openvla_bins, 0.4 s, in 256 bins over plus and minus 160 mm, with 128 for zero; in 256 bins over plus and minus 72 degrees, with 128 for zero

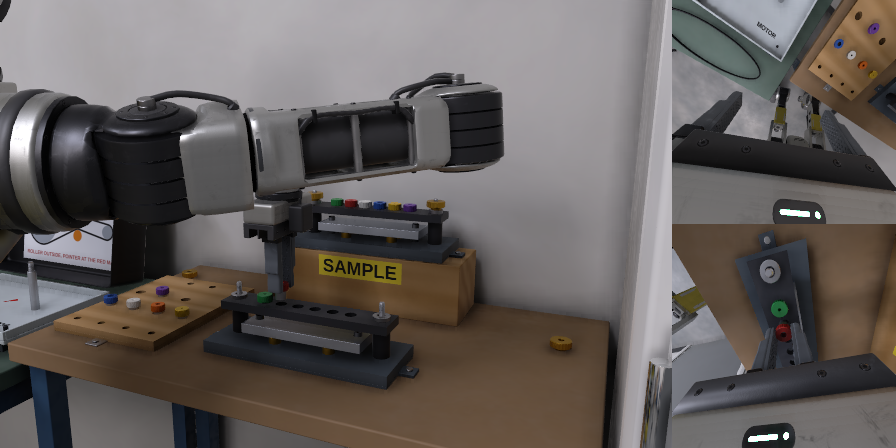R -78 81 865, 1 98 21, 42 -19 89, 21. L -519 -83 890, 0 98 21, 100 1 -9, 110. Base. Camera 347, 0 -98 -21

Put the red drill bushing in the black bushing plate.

129 132 129 128 128 128 0 128 128 128 128 128 128 255 128 128 128
